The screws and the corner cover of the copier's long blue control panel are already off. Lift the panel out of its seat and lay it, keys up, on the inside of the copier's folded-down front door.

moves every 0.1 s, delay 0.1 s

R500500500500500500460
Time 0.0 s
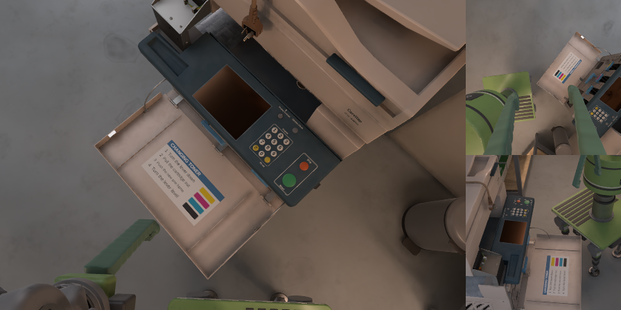C576 R466636231500600500505500600140e489502153

R502505508501502496460
R505512520504504490460
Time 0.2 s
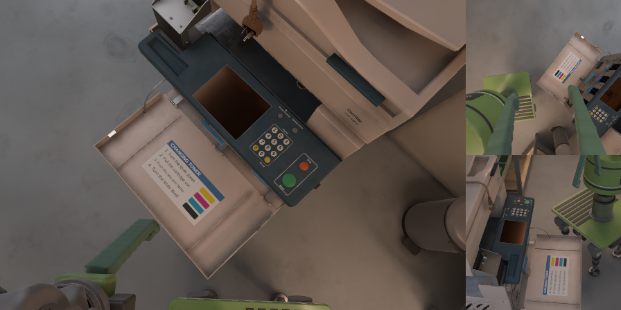C576 R466637231501600500505500600140e489502153

R507518529505506485500
R507520533507507484500
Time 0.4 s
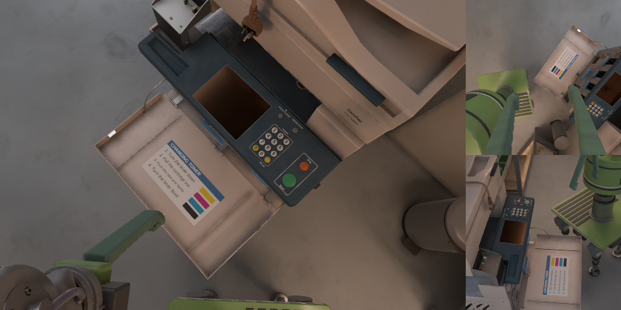C576 R467640236510599503509496600139e487504157

R506521533509507484460
R505521533510507485460
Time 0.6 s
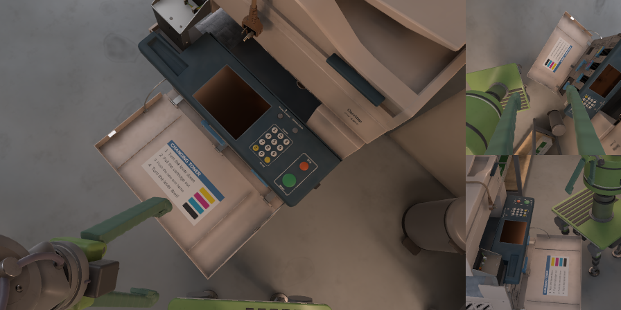C576 R469645244522597506513490599126e482507164

R505523532511507485460
R506524531511507485460
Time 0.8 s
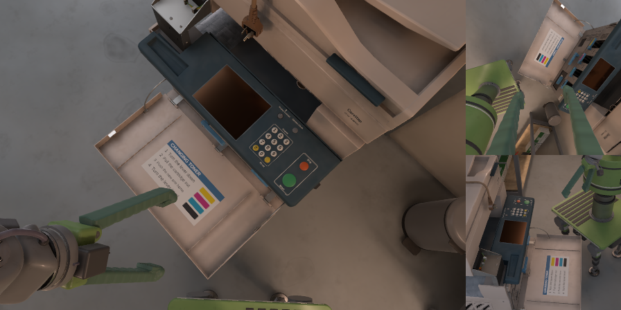C576 R470649251534593511517482597108e476512171

R506523531512506486460
R506523530513506487500
